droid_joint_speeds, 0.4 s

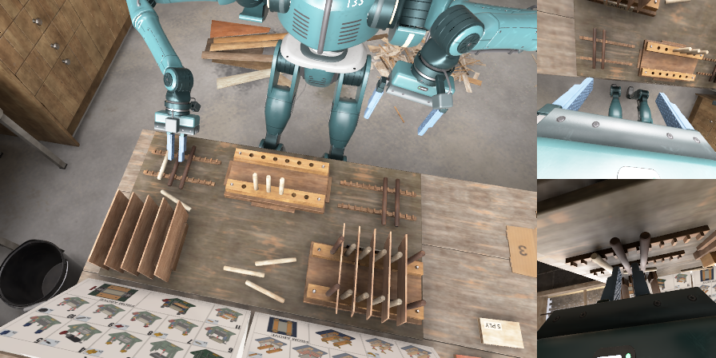R joints 71 80 -87 122 -138 49 58, 493 -333 53, 70 4 -72, -6 100 0, 20. L joints 127 53 -96 110 -66 92 -123, 412 195 286, 17 -13 -98, -4 -99 13, 110. Torso joints 363. Base. Camera 893 35 874, -43 -11 -90, -24 97 0

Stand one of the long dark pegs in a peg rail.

[-0.06, -0.06, -0.02, -0.08, -0.09, -0.06, 0.04, 1.00, 0.00, 0.00, 0.00, -0.01, 0.00, 0.00, 0.00, 0.00, 0.000, 0.000, 0.000, 0.000]
